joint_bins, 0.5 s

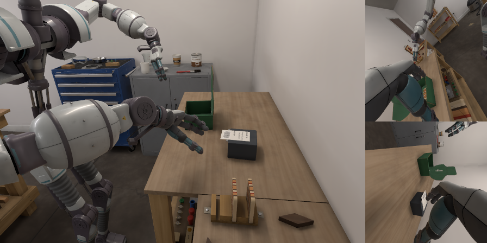R joints 61 62 -67 120 50 -29 -44, 667 -169 151, 79 0 -62, 0 100 -1, 105, tips 21 -5 153, 30 121 155, 6 120 155. L joints 46 109 -57 129 141 -33 -92, 411 395 213, 30 -9 -95, -21 96 -16, 119, tips 21 14 152, 30 -130 153, 6 -130 154. Torso joints 552. Base. Camera 730 -835 559, -16 88 -45, 99 15 -6

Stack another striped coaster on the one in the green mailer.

107 163 130 109 114 208 104 230 128 127 128 128 129 128 128 129 128 128 128 128 128 128 128 128 255 128 128 128 128 128 128 128 128 128 128 128 128 128
